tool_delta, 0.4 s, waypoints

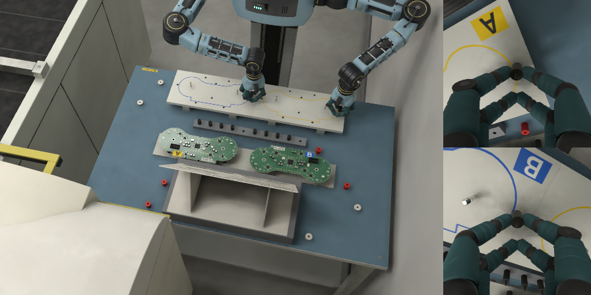R 86 1464 1090, 0 100 0, 98 0 21, 9, tips 19 -12 130, 19 13 130, -19 5 128, -19 -5 128. L 418 1465 1014, 0 100 0, 79 0 -61, 9, tips 19 12 130, 19 -13 130, -19 -6 128, -19 5 128. Base. Camera 1526, -2 86 50, 100 3 0

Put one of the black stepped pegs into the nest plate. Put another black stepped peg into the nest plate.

R500500507500500500510t500494501i500506501m500506500r500494500 L500500506500500500510t500506500i500494500m500494500r500506500 B500500500
